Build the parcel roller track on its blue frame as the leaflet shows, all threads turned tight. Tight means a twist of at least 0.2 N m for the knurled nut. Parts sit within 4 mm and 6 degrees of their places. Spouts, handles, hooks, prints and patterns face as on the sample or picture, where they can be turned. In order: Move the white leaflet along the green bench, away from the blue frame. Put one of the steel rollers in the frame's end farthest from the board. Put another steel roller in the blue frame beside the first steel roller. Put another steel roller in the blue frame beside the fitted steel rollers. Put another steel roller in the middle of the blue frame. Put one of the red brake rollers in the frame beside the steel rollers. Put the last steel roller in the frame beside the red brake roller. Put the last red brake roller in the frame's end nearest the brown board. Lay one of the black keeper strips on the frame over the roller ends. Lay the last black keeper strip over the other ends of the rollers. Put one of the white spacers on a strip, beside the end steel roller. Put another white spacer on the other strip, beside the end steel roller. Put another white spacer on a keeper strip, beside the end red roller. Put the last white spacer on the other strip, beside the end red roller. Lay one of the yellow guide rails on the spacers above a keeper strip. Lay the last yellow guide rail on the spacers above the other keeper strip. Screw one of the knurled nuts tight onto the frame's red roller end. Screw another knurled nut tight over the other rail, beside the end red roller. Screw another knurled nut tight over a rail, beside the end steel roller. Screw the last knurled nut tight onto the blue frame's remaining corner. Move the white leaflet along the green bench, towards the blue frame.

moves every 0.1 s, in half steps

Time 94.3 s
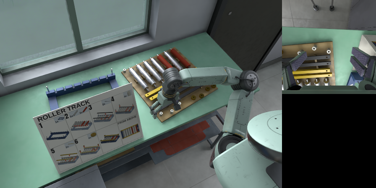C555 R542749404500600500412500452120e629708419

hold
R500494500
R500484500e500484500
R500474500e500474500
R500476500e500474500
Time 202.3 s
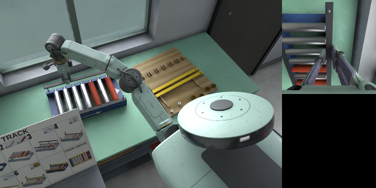C555 R416746444500600500461500592017e499709416

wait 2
R501508498
R501516498
R500514500
hold
R500500500
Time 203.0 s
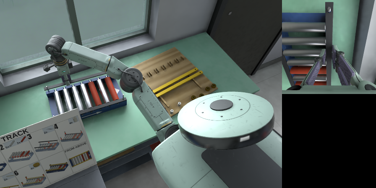C555 R416748444500600500461500592017e500710417

hold
hold
R500506500
R500514500
R500522500
R502524501
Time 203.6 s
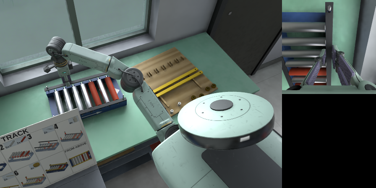C555 R416750443500600500461500592017e501711418

R502524501
R500524500
R500518500
R500510500500500500510
R500504500500500500506
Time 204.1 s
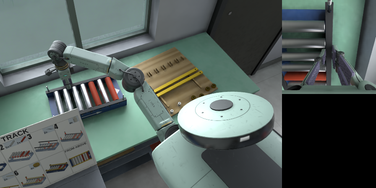C555 R417755443500600500461500592019e502713420

hold
R500500500
hold
hold
R502490501
R505478503
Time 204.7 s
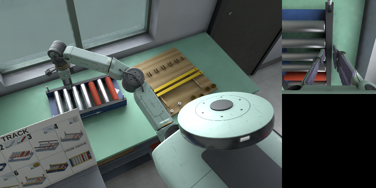C555 R417756443500600500461500592023e502713420

R521464512
R542460524
R568472538
R586490546
R593498550
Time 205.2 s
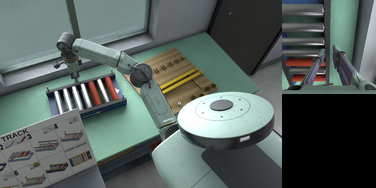C555 R429748451500600501461499592023e514709425

R585500545
R570500539
R554502530
R535500520
R523500513
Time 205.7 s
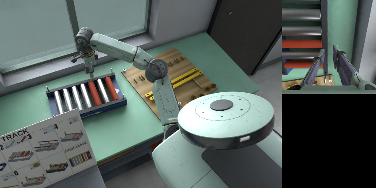C555 R446748460500600500461500592023e529708431

R512500507
hold
hold
hold
hold
B500500501
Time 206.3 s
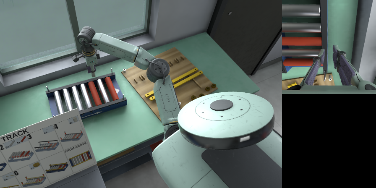C555 R447748460500600500461500592023e530708431

B504503511
B511508528
B518513544
B521516552
B520515548
